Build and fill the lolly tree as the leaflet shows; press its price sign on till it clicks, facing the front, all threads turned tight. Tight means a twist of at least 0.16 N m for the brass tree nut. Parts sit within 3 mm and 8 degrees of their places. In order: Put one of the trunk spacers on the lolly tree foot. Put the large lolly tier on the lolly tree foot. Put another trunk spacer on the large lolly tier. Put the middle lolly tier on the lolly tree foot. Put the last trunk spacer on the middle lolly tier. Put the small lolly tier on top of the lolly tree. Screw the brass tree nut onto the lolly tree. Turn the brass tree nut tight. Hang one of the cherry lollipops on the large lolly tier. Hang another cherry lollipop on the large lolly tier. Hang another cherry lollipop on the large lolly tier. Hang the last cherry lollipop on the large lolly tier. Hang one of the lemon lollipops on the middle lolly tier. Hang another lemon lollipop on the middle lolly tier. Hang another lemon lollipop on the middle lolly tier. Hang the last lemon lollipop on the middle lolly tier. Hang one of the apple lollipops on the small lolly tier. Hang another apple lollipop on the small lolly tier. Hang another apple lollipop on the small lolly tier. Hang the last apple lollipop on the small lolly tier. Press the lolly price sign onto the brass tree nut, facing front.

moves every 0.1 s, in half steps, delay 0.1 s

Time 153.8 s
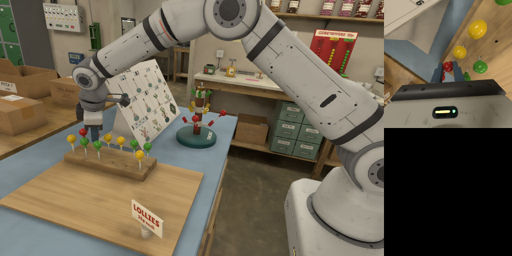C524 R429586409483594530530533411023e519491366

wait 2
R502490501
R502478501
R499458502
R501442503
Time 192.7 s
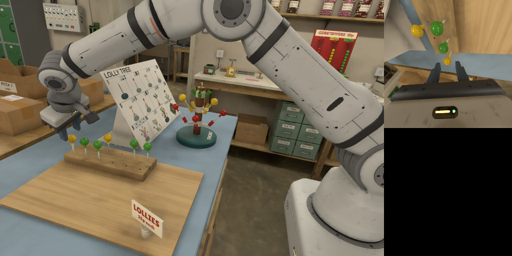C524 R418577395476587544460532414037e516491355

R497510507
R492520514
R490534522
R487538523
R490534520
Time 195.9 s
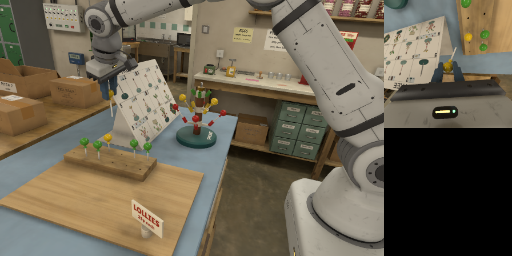C524 R445552420489594533455525414023e534475367

R581488567486510486500
R581492569488510487500
R578494570488510487500
R577496572488510487500
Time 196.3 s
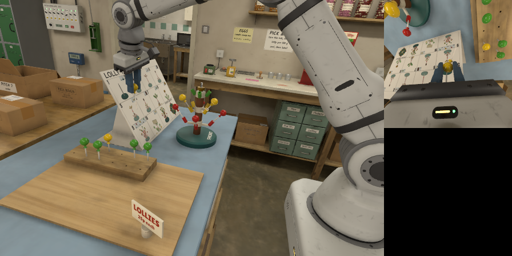C524 R461550434499597524451521415023e539474374

R577498574489510485500
R576500576490512486500
R574500575490512486500
R574502575490510486500
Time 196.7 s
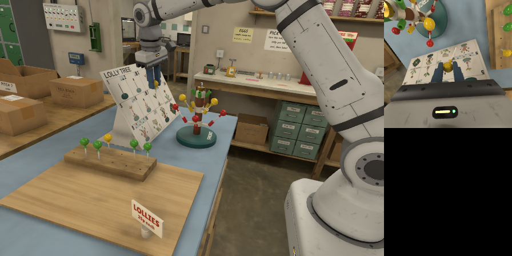C524 R476550448510598516447519418023e542476383

R573502577490510486500
R570500576490510486500
R567502572492510486500
R559502563495506490500
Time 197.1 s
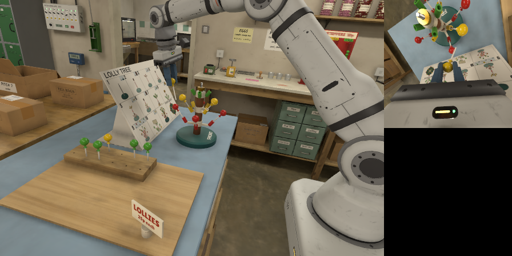C524 R490551463520598508443518420023e543482394

R554502555498504495500
R544502542
R534502534
R523502524
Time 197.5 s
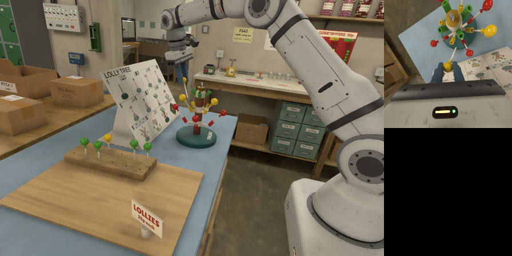C524 R499551473522597507442519421023e546485399

R514502514
R509502505
hold
hold
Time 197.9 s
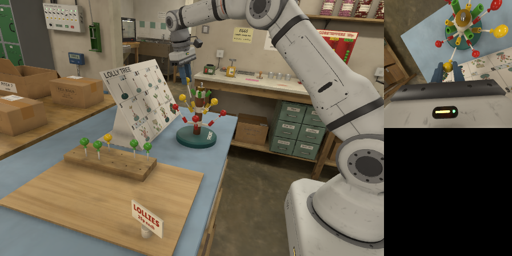C524 R501552474522597507442519421023e547485400

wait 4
R500502496499500497500
R501508492499498497500
R504512489
R507514488501498498500
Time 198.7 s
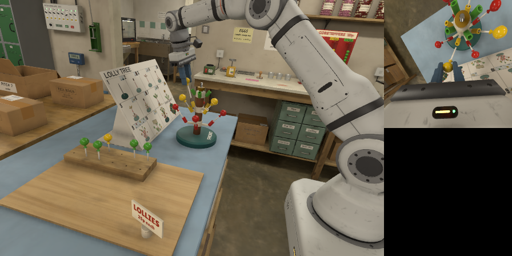C524 R501553473523597507443519420023e547484399

R509516488
R506518490
R508518490
R509518486
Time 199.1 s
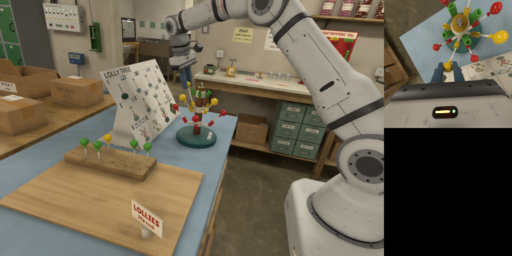C524 R502556471524597507444520420023e547482398

R509516488
R505512491
R503506497
hold
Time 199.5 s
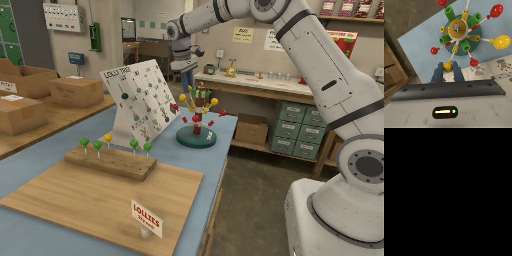C524 R504559469524597507444520420023e548481397

hold
R500500500500500500514
hold
hold
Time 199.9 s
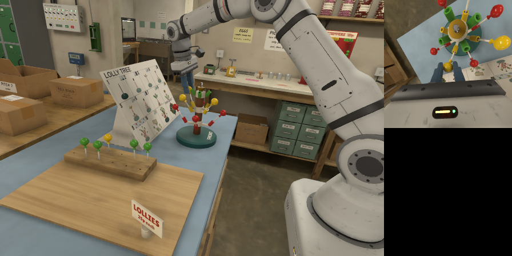C524 R504559469524597507444520420033e548481397

hold
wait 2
R498490499
R494478498
R485458490
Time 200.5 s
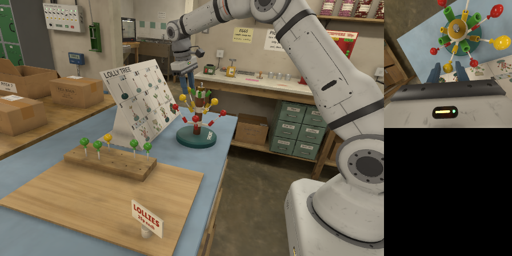C524 R503558469524597507444520420037e548481396

R476448480
R461448462500504500500
R450462445501506503500
R440480432503510503500
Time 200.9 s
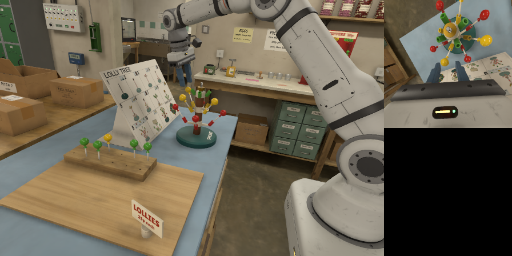C524 R498549464524597507442520421037e546479392

R437498424503514503500
R436514422502516505500
R437524424502516505500
R439530425504516506500
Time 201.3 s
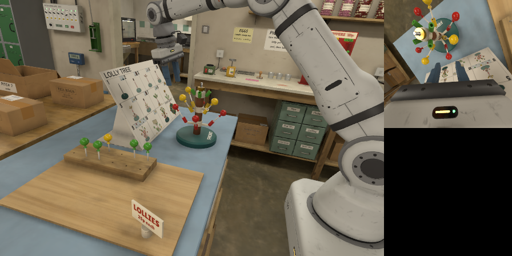C524 R485549449522597507435520427037e542478385

R438534427504516506500
R437538429502516505500
R438538432502516505500
R438540433502514505500
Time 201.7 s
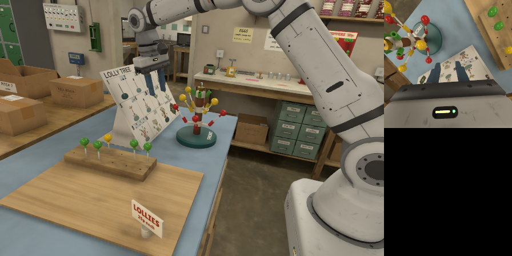C524 R473556435520598507426520435037e536480380

R438540433504514506500
R436542433504516506500
R435540435502516505500
R434540436502516505500
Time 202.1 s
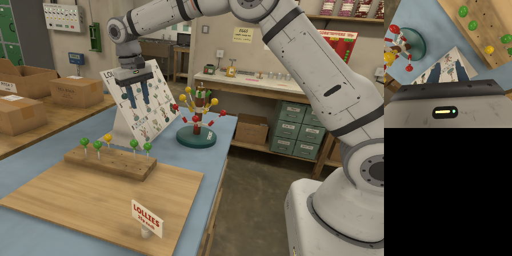C524 R461563423518598508420519443037e530483376

R434540438502514505500
R439536442
R445532449501506503500
R455526461
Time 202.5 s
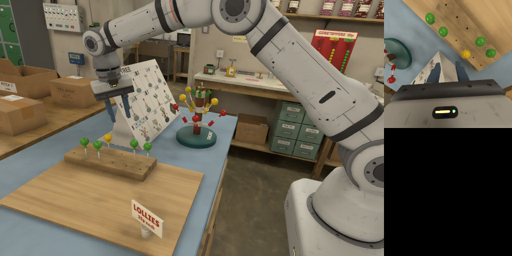C524 R447572410516598508415518451037e520492371

R465522469
R476516480
R485510488
hold
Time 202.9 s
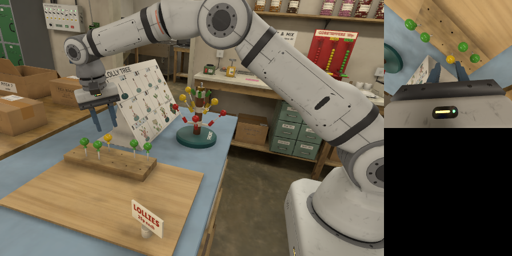C524 R440576404515598509414518452037e516497369

hold
hold
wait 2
R502510501
R504524501
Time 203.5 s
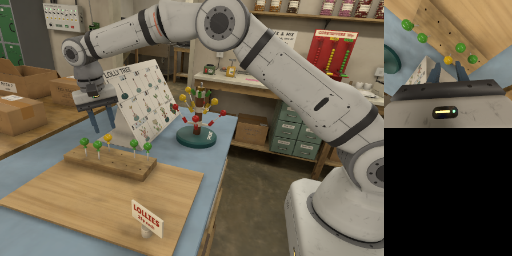C524 R440576404515598508414517452037e516497369

R507538503
R507542503
R507536503
R506526502
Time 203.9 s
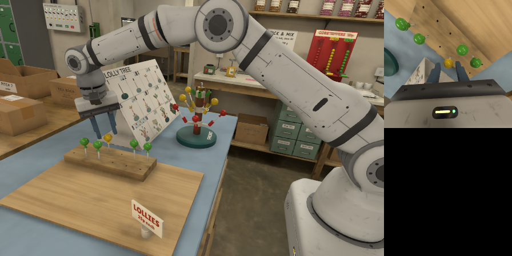C524 R441584405515598508414517452037e515498370

R502514501
hold
hold
R500498500500500500463
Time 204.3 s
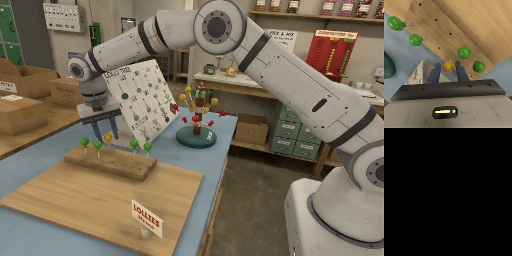C524 R441586405515598508414517452037e515498370

hold
hold
hold
hold
hold
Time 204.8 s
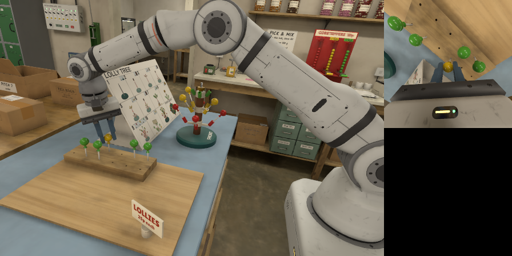C524 R441586405515598508414517452023e515498370

hold
hold
R502490501
R502478501
R501458503
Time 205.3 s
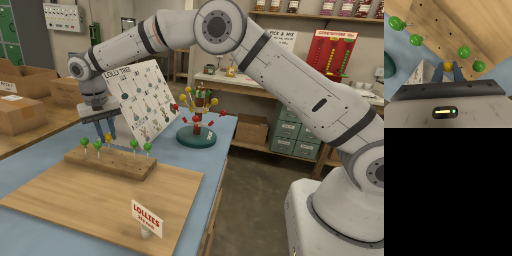C524 R441585405515598508414517452023e515498370

R504442506
R514426514
R528418521499500502500
R545418532495504507500
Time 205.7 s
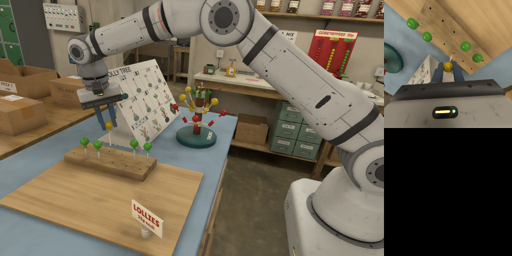C524 R444571407515599508414517452023e520492370

R562420541492506510500
R572424542491508512500
R576430542491510512500
R581436541491512514500
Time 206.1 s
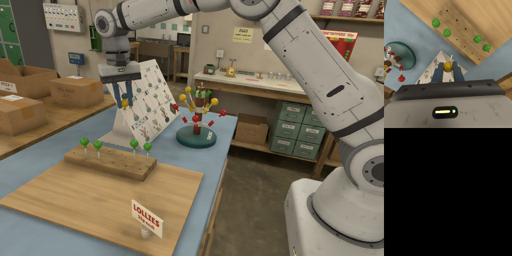C524 R457556415507600502410507456023e534478373

R582438544491510514500
R585440545489510513500
R586442544489510513500
R588446544489510513500
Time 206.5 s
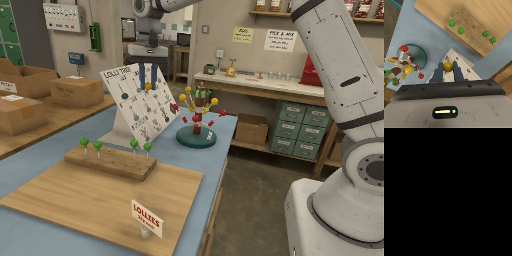C524 R474544424497600495407495463023e550467374

R588448544489510513500
R589452547489510513500
R590456549489510511500
R592460550489510511500
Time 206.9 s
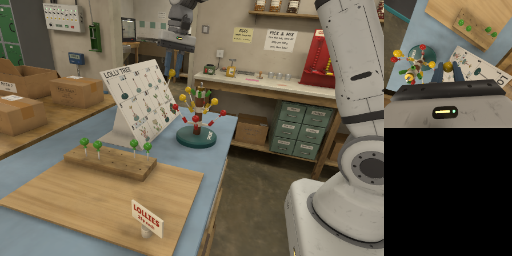C524 R492535433487598488406484470023e563461375

R592466550488510510500
R593474553487510512500
R594482557487510512500
R592492561488510510500
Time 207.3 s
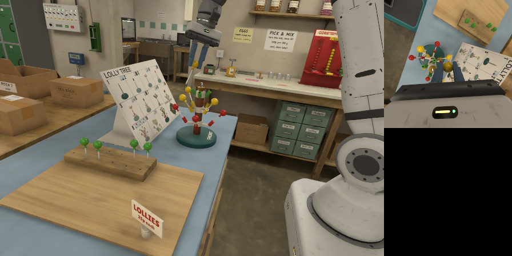C524 R510529443477595480406473478023e573459378

R590504562488510510500
R585520564488510510500
R579532567488508508500
R568548564492506505500
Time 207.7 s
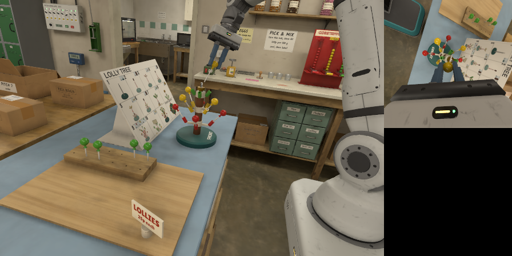C524 R526531454470592475407466487023e578461383

R555560557495504502500
R538566547499502502500
R523564535
R509558523
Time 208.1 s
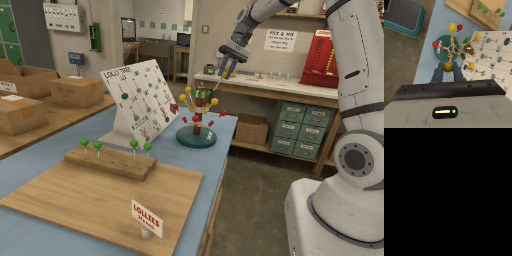C524 R536544466467590473408463490023e580467396

R499550513
R496534505
R496522500
hold
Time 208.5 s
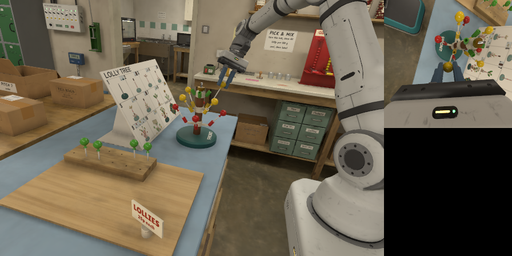C524 R536552467467590473408463490023e579469399

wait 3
R500500500
hold
hold
R495500496498500499500
R488502493498498499500
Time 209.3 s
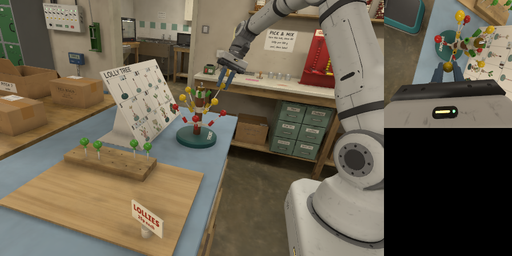C524 R535552467467590473408463490023e579469399

R482506491498498499500
R482510491498498499500
R486514492
R488516493
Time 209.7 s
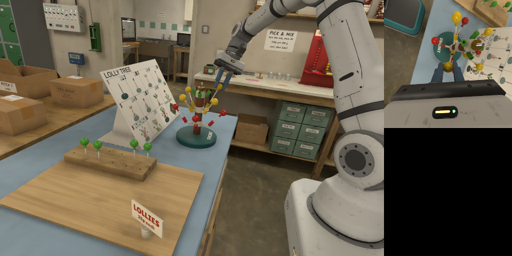C524 R532554466468590471407464489023e577470399

R488520491
R488520491
R490518492
R491514495
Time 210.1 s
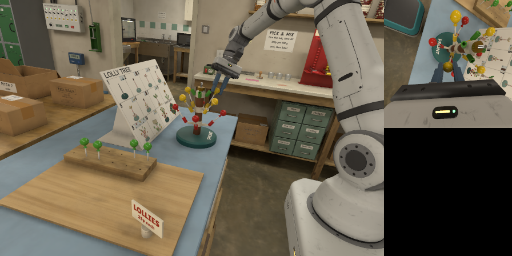C524 R530558464468590471407464489023e576471400

hold
R499502497
hold
hold
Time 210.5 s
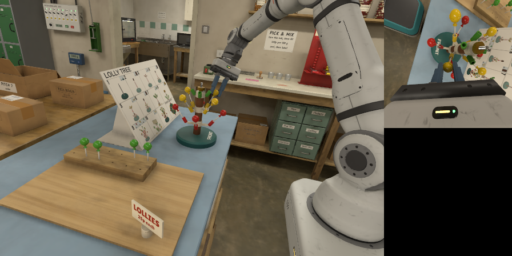C524 R529559463468590471407464489023e576471400

R500500500500500500514
hold
hold
hold
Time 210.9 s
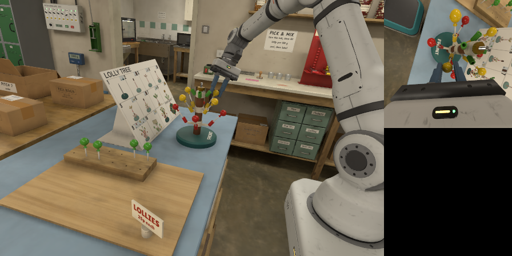C524 R529559463468590471407464489032e576471400

hold
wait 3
R504490501
R507478505
R508456501501496498500
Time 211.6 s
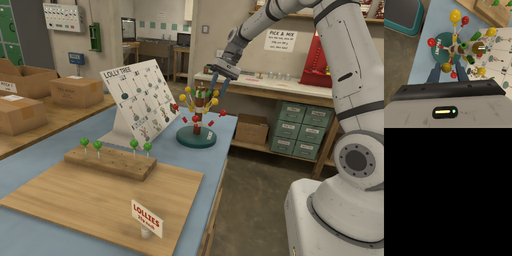C524 R530557464468590471407464489037e576470399

R503440493503492499500
R486436469506484500500
R468444445511476500500
R451464426513470499500
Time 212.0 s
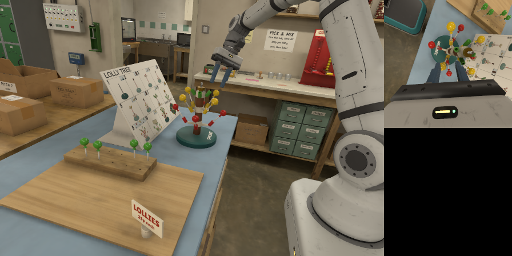C524 R527546459471592472409465478037e576466392

R442482416514468497500
R438500414512466496500
R436510416511466498500
R433522417511466498500
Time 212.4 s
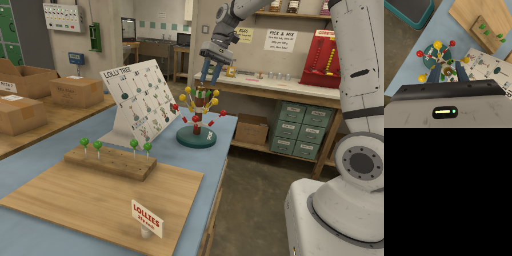C524 R515545442479595475416470455037e573461381

R433528419511466498500
R434534421510464497500
R435538424509464499500
R434544426507464498500
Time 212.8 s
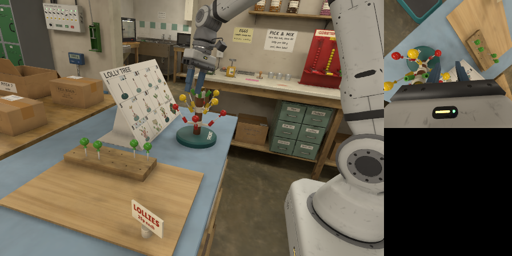C524 R502551426487597478429475434037e567460375

R434546426507466498500
R433548428506466496500
R435550430505466498500
R438550433505466498500
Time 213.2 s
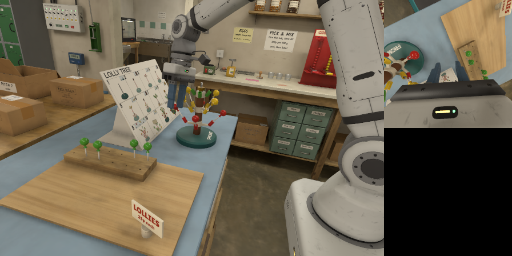C524 R489561412494598480447480418037e558463372

R441550437505468498500
R449548444503474497500
R455544451503482499500
R466538461500490500500
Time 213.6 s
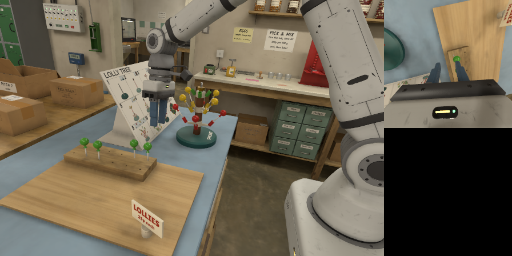C524 R478571400500598482462483409037e548467370

R475532471
R486524482500498500500
R491516490
hold
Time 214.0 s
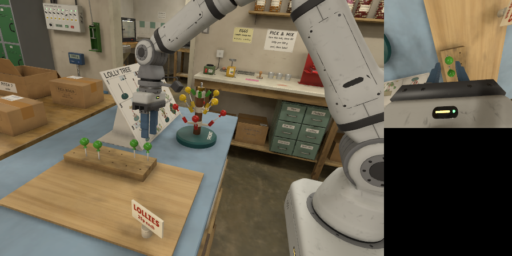C524 R474576396500598483465484408037e544469369

hold
hold
R500500500
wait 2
R501510496
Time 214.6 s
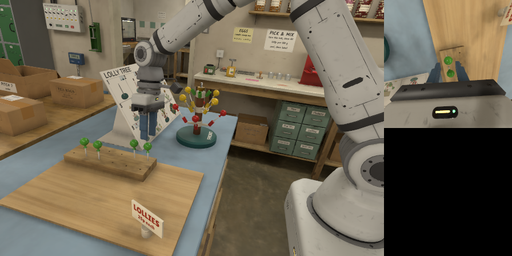C524 R474576396500598482465484408037e543469369

R500522494
R501538492
R501542492
R501538492
